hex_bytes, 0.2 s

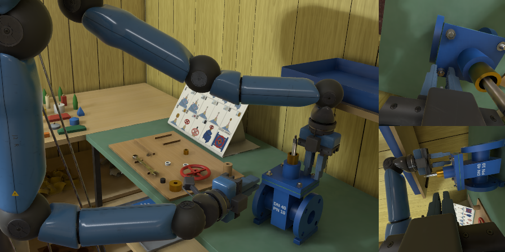R 161 506 920, 69 0 72, 0 100 0, 7. L 345 538 1046, -3 100 2, -75 -4 66, 21. Base. Camera 1497, 1 37 93, 100 -2 0

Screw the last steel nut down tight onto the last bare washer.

800800800800800800E8D8008017EC7F781C340C70800800800
